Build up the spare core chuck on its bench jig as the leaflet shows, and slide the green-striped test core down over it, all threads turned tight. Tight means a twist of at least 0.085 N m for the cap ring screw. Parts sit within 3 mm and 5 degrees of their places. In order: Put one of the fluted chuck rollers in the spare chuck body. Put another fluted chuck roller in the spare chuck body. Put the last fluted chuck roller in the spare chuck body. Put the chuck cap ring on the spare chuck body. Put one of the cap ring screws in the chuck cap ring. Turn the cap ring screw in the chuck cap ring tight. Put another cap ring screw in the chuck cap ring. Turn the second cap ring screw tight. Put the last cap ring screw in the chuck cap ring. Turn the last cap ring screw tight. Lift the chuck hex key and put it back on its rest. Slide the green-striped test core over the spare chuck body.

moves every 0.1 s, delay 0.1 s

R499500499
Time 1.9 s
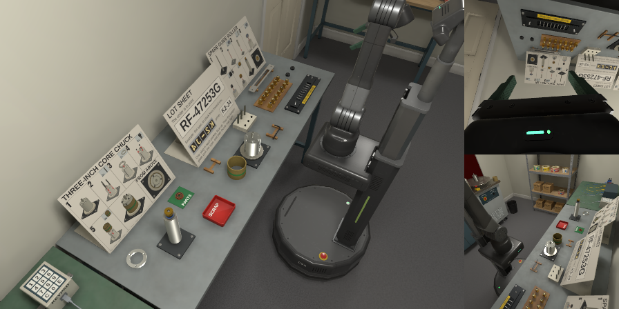C550 R645736625433568532468513406110e633654539

B496501500
R499499499 B485502500
B470504499
B457505499
B448506499
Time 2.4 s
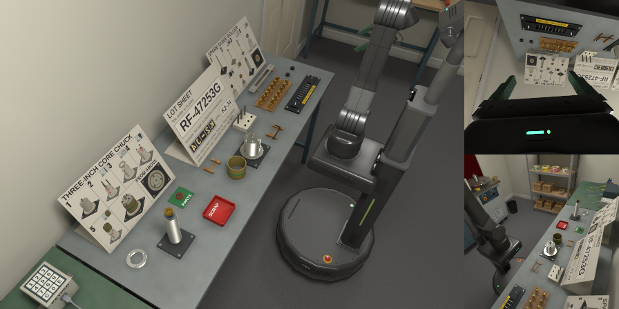C550 R654736617434568532468513406110e642654532

B444507499
B445507499
B449507499
B458506500
B470504500
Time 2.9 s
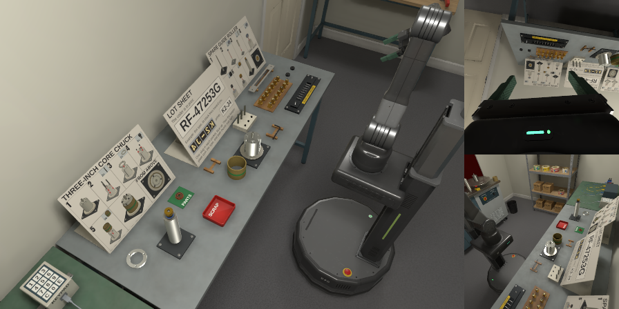C550 R678736598433567532468513406110e665654513

B485502500
hold
hold
hold
hold
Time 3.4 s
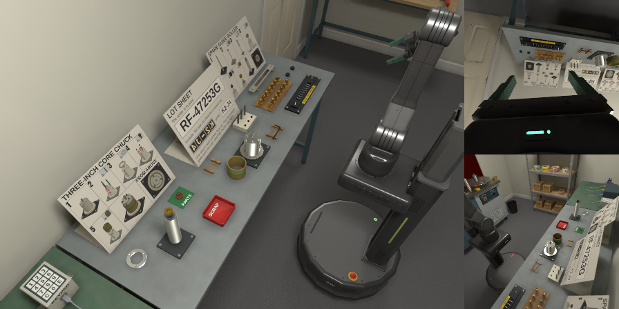C550 R680736597434568532468513406110e667654511

hold
hold
R497500500501499499460
R490499505504494497460
R480499511507488494460
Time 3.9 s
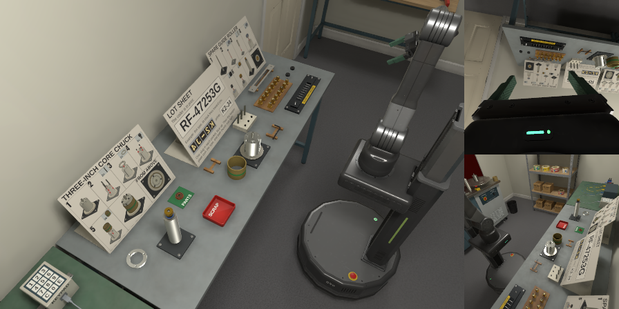C550 R678736598434568531472516405110e667654511

R465499519512481491500
R452498524516474489460
R447496523518472488460
R447496519518473489460
R449496515517475491460
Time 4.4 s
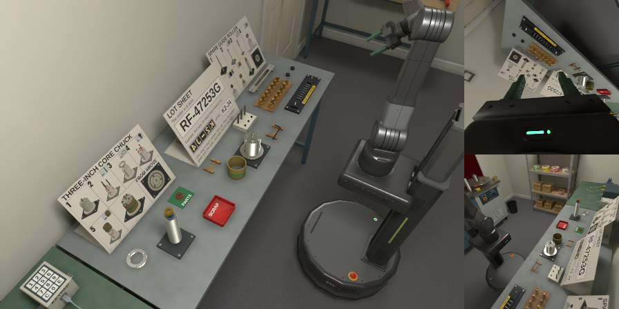C550 R654734610437574521522543413047e662654516

R450496513517475492479
R447494511518474493500
R443494509518474493500
R443493505518475493500
R444493502517475494500
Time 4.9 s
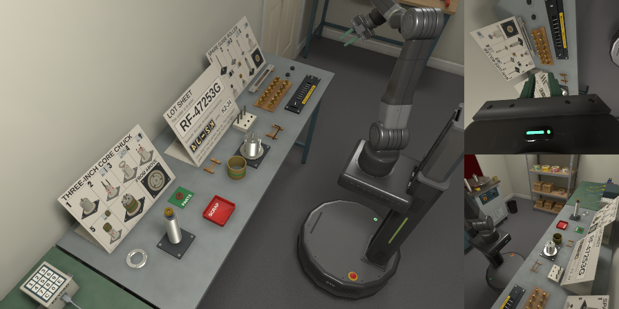C550 R624732616440578516565560453026e655655519

R444493499517476496500
R445493497517476496500
R447492493516477497500
R449492491515479497500
R450492489514480498500
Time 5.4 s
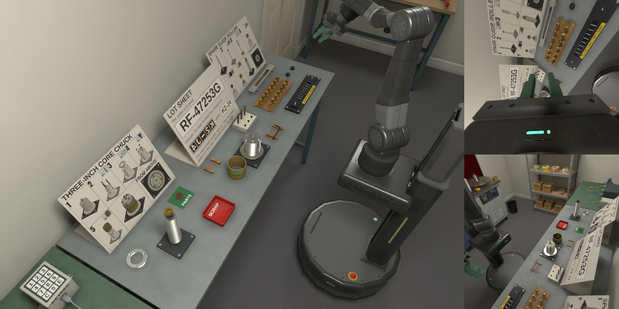C550 R594728615440579513580560505026e647655519

R449491487515479498500
R446490483516477498500
R443489479517476499500
R446490476516478500500
R449490475515479500500
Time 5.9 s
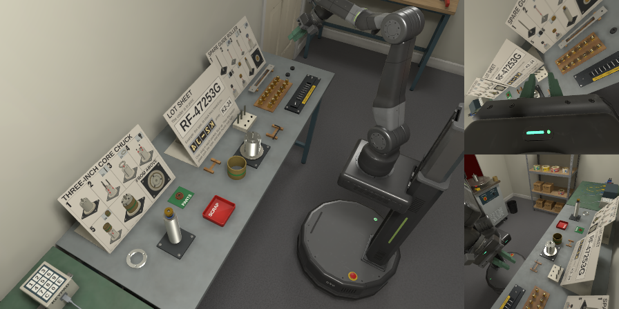C550 R564723606438578510569547555026e640656518

R451489473515479500500
R452490471515479501500
R456489470514481501500
R459490470513482501500
R459489466514481502500
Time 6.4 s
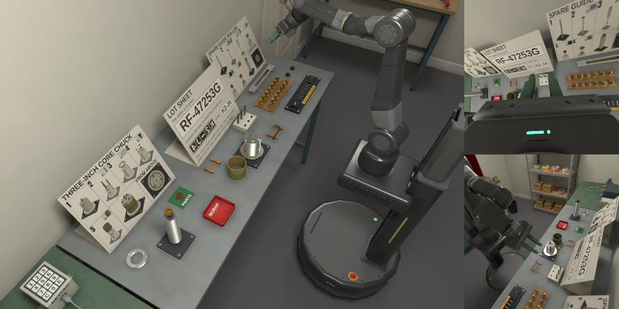C550 R537718591435576507541527587026e633657515

R457488462515480503500
R460488461514481503500
R465490463512483503500
R472491469510486502500
R480492475508490502500
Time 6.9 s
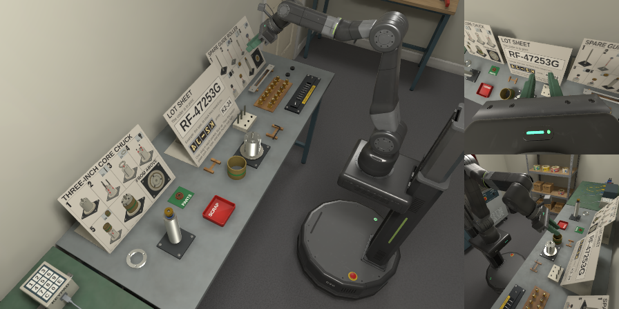C550 R516713572431572503508504600026e627657511

R490495486504494502500
R498497495
hold
R502499500500500500500
hold
R501501499
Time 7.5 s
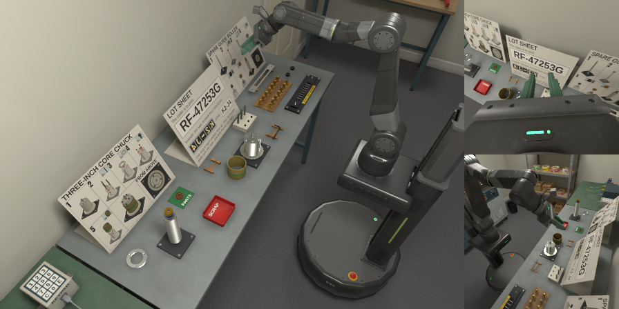C550 R513711569430571502503500600026e627657510

R501505499e500506500
R501509499e500511500
R501512500e500515500
R501516500e500517500
R501520499e500519500
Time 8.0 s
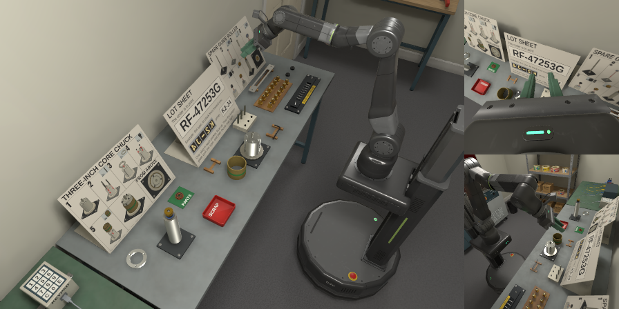C550 R513718569430571502503500600026e627663510

R501523499e500520500
R501524499e500520500
R501521500e500520500
R502518500e500520500
R502518499e501520500
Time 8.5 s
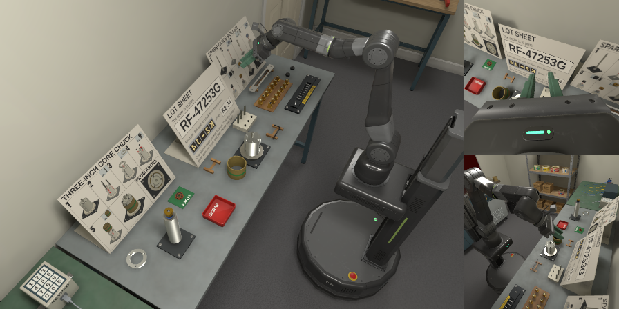C550 R513730569430571502503500600026e627675510

R501519499e500520500
R501520499e500520500
R501519500e500520500
R501519499e500520500
R501519499e500520500
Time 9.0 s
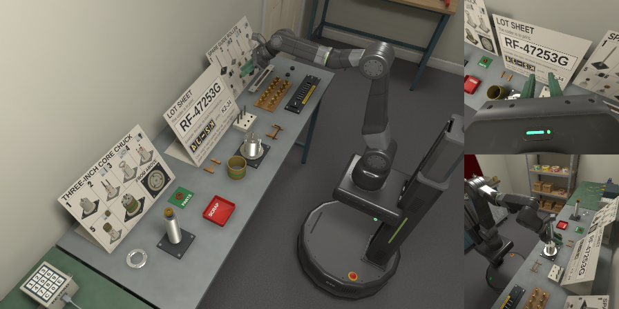C550 R513742569430571502503500600026e627686510

R501520499e500520500
R501519500e500520500
R501518500e500520500
R501518499e501520500
R501519499e500520500
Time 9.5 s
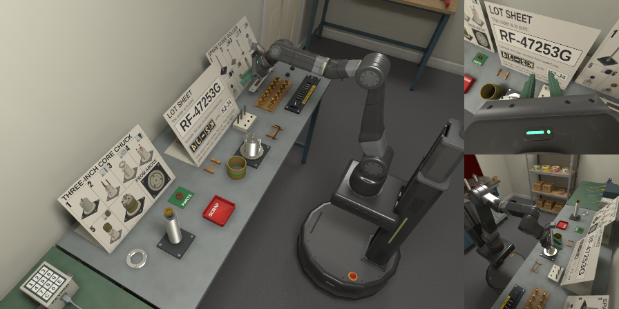C550 R513753569430571502503500600026e627697510

R501519499e500520500
R501520500e500520500
R501519500e500520500
R501519500e500520500
R501518499e501520499
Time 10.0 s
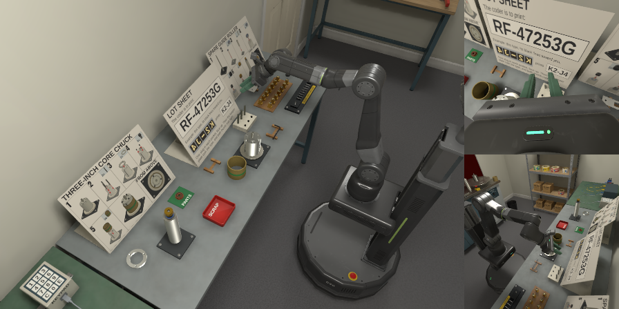C550 R513764569430571502503500600026e626708510

R501520499e501520500
R501520499e500520500
R501519500e500520500
R501518500e501520500
R501518499e501520500
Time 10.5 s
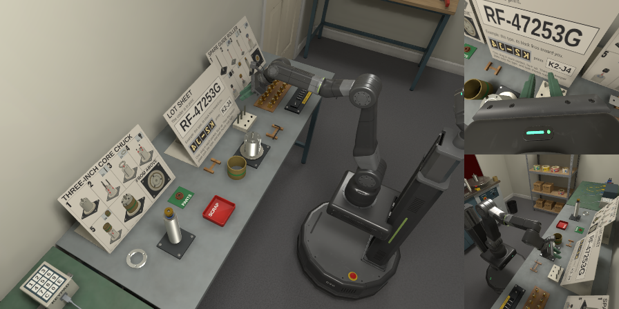C550 R513775569430571502503500600026e626719510

R501519499e501520500
R501519499e500520500
R501519500e500520500
R501517500e501520500
R501513500e501520499
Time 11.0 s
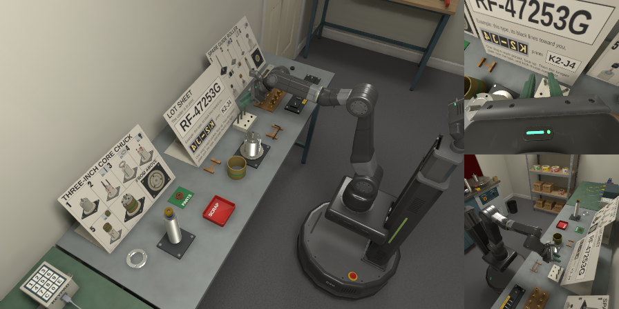C550 R513786569430571502503500600026e627731510

R501509499e501515499
R501505499e501507499
hold
hold
hold
R500502500
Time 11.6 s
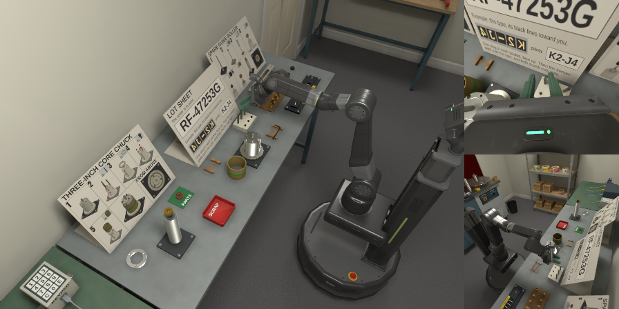C550 R513789568430571502503500600026e627735510

R497511502
R493521503
R491526504500501501500
R492527503
R495522502
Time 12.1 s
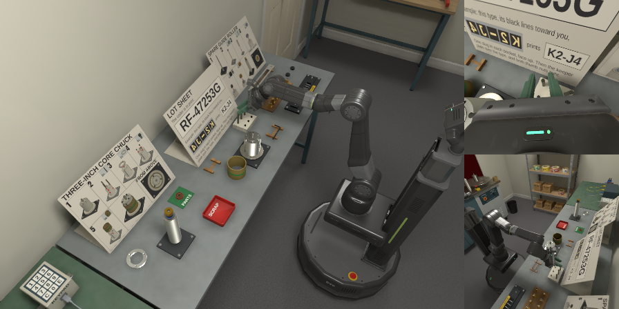C550 R509800570429571503504500600026e622737512

R498516500
R501507499
hold
R501499500
R501500500500500500474
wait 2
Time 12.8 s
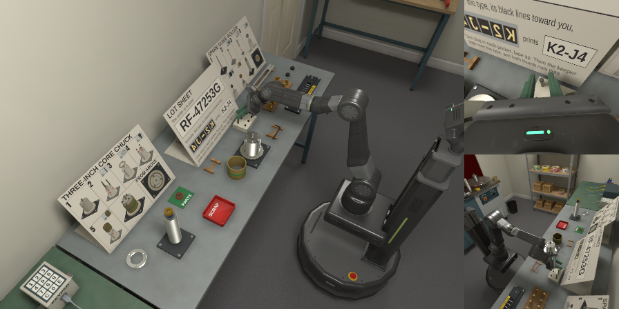C550 R508804570429571503504500600026e621737513

hold
R500499500
hold
hold
hold
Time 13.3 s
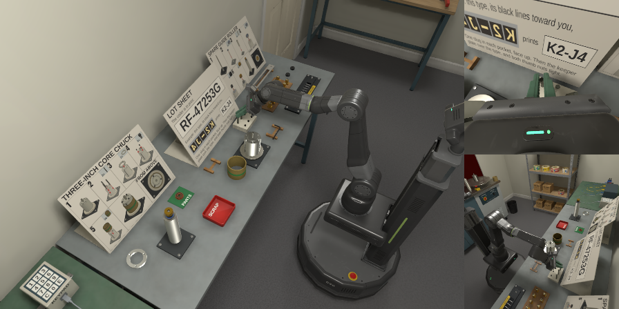C550 R508804571429571503504500600008e620737513

hold
hold
R502498499
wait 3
R500489500
R501478499
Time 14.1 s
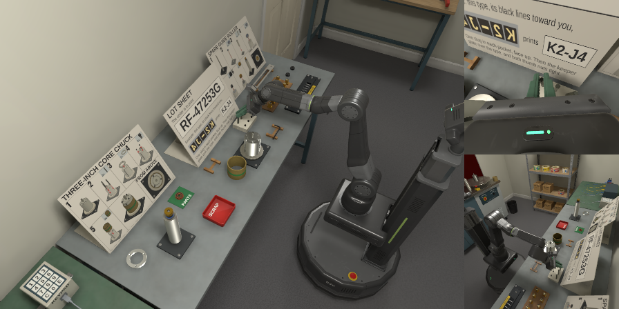C550 R509804570429571503504500600008e621737513

R504468493
R506462486
R510464476
R514471468
R517477462
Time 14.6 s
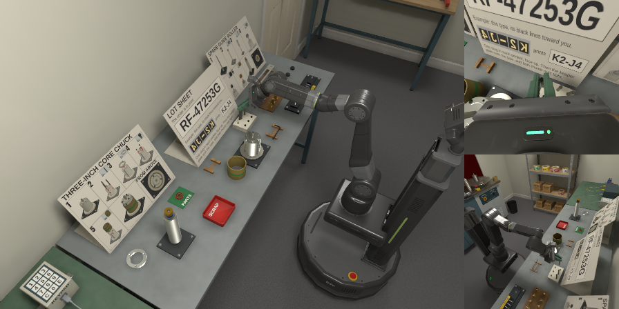C550 R512786562429571503504500600008e630733506

R517481460500499500500
R517484460
R517487462
R515490467
R512494474
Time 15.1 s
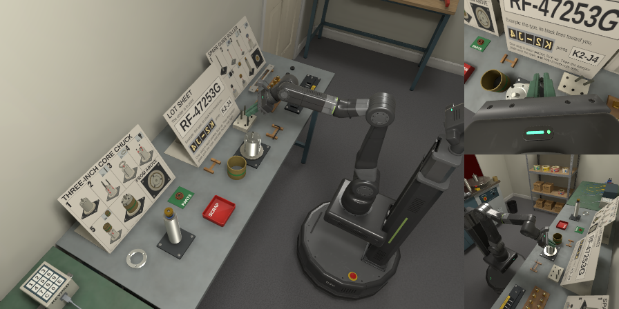C550 R520777541429571503503500600008e646730496

R508499482
R505502489500499500500
R502502495
R501500498
hold
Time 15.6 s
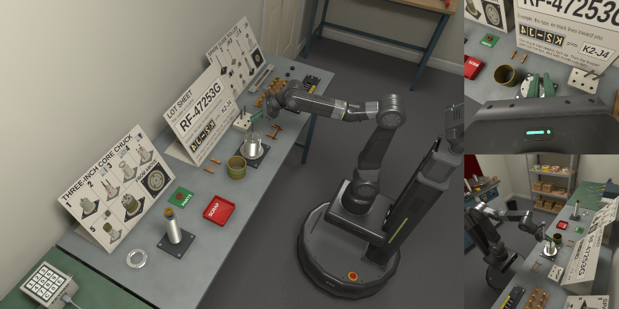C550 R523777534429571502502500600008e649729495

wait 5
R501499501
R501499502
R501500501
R501502500
R501503500
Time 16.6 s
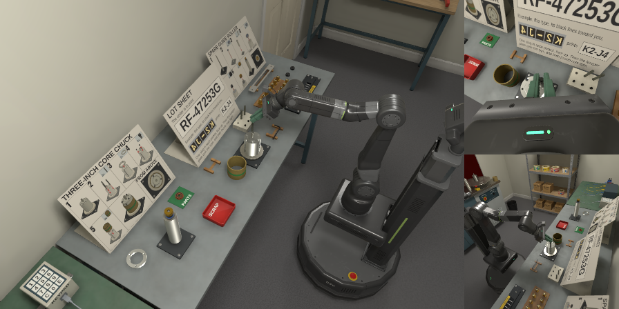C550 R523777534429571502502500600008e649729495

R501504500
R500505500
R500504500
hold
hold
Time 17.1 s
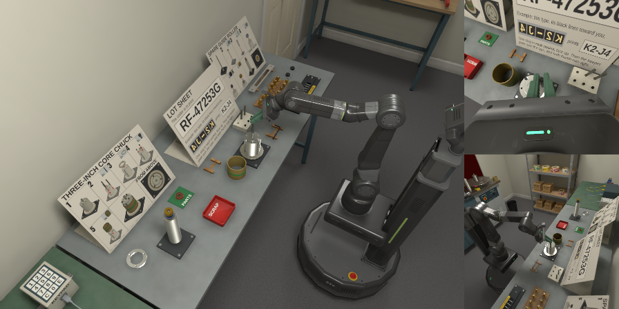C550 R523779534429571502502500600008e649729495

hold
R501509500
R501518500
R500523500
R500525500
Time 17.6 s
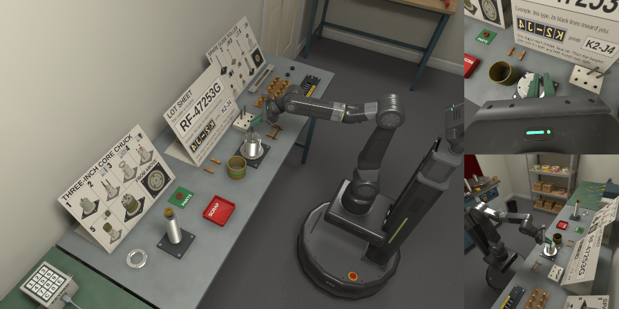C550 R523786534429571502502500600008e648729495

R500521500
R501515500
R501507500
R500502500
hold
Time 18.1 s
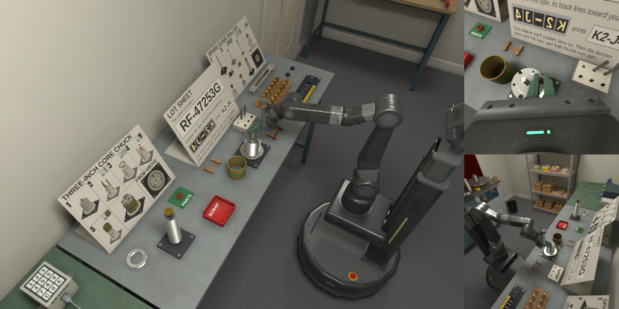C550 R523793534429571502502500600008e647729495

hold
R500500500500500500510
R501500500500500500509
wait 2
R500499500
hold
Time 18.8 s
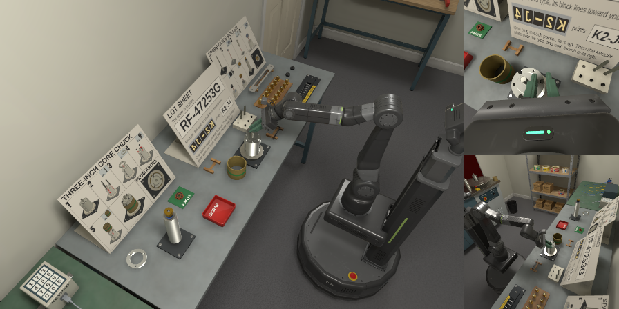C550 R523793534429571502502500600017e647729495

hold
hold
hold
hold
R501488503
R500476507500501500500
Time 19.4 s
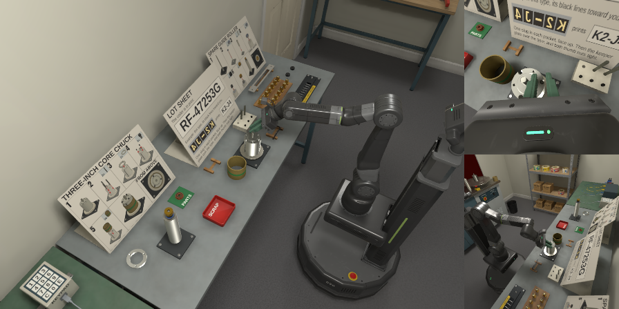C550 R523793534430571502502500600017e647729495

R498470518
R496471531500501500509
R494480543500502500500
R493490549500503500500
R493497551
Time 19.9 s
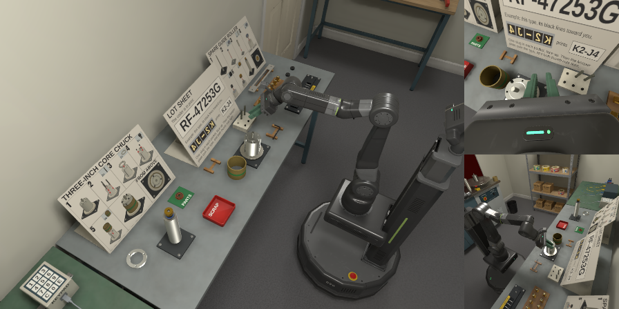C550 R521780550430571504505500600018e640731500

R493500551500502500500
R494507550500503500500
R494516545
R496526528501502501500
R498532510
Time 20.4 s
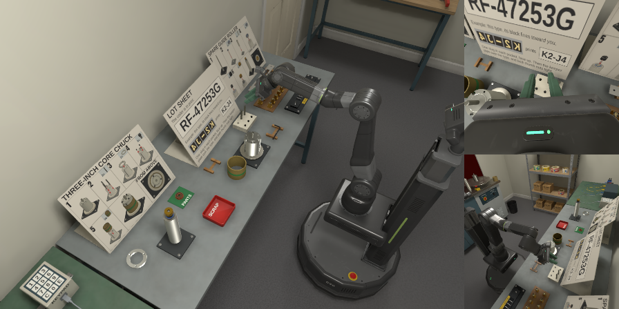C550 R518785577430571506509500600026e628735511

R497526501500501500500
R495517500500501500500
R497509499
hold
hold
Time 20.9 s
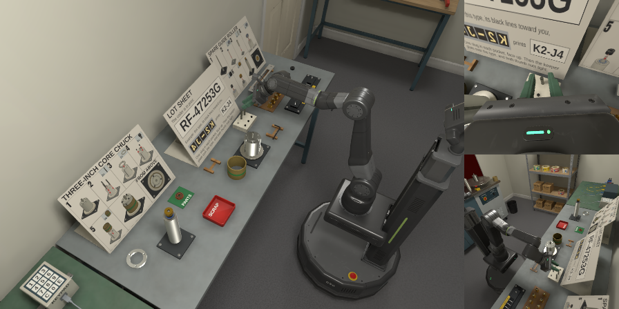C550 R516795578430571507510500599026e626735513

R500499499
hold
hold
R497505500
R494511500
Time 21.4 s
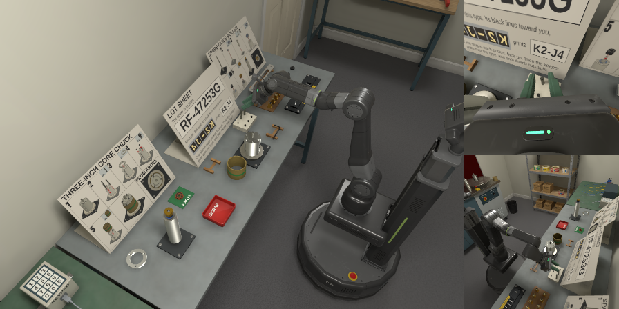C550 R516795578430571507510500599026e625736513

R494514499
R496513499
R498511500
R500509500
hold
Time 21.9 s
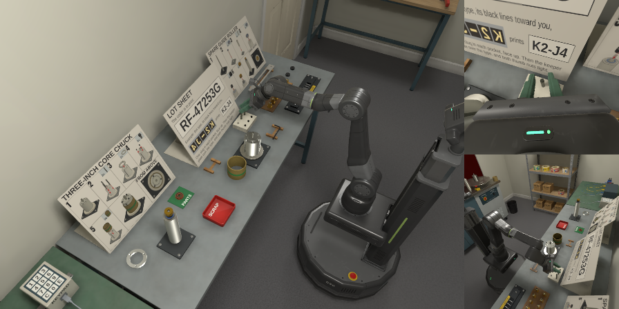C550 R513803578430571507510500599026e622737514

hold
hold
R501499499500500500474
hold
hold
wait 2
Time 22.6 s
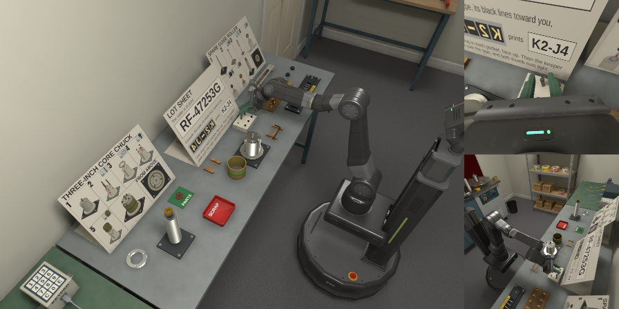C550 R513804578430571507510500599009e622737514

R501499500
hold
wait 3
R501489499
R501476499
R503464494
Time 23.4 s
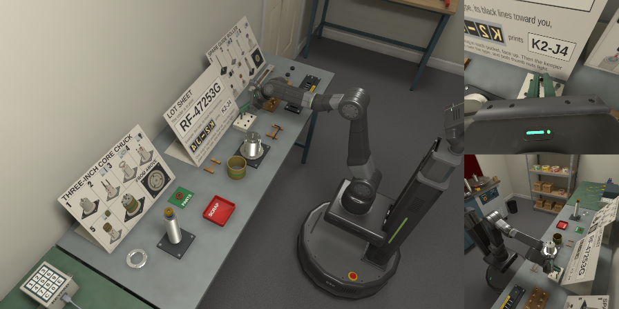C550 R513800578430571507510500599008e623737514

R504458489
R506456483
R508459477
R511468468
R514478460
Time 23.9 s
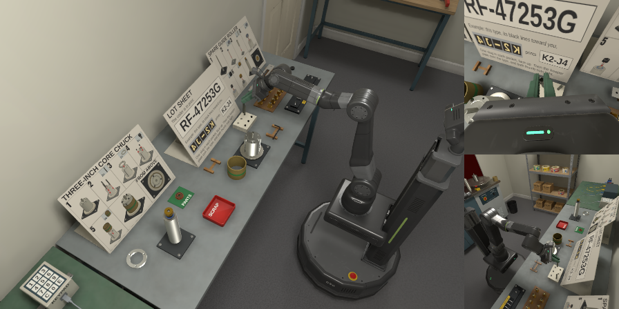C550 R516779569430571508511500599008e632733506

R515487456
R516493454
R516496453
R516498454
R516500455
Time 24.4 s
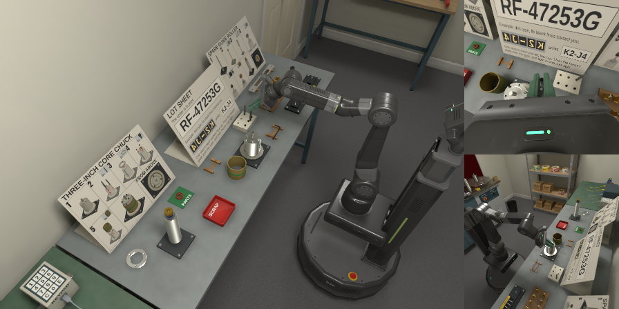C550 R524773544430571508511500599008e649729495

R516500457
R513501464
R510502472
R507504481
R504506488
